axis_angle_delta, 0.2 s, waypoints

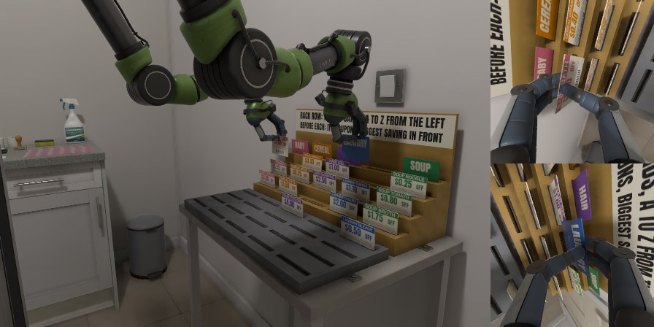R 682 -61 191, 57 15 -81, 82 -10 56, 0, tips 0 9 135, 12 20 147, -12 20 146. L 665 237 165, 55 -15 -82, -83 -10 -54, 0, tips 0 -8 135, 12 -19 147, -12 -19 147. Base. Camera 23 -637 305, 50 84 -20, 86 -51 -1

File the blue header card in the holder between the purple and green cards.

right position: 5.8 -2.5 -0.6; rotation: -0.49 -0.85 0.18 1.2; thumb: 0.0 0.0 0.0; index: 0.0 -0.4 -0.2; middle: 0.0 -0.5 -0.2
left position: 3.7 -0.1 -0.8; rotation: -0.02 0.91 -0.42 1.2; thumb: 0.0 -0.1 0.0; index: 0.0 0.4 -0.1; middle: 0.0 0.4 -0.1
base: 0.0 0.0 0.0
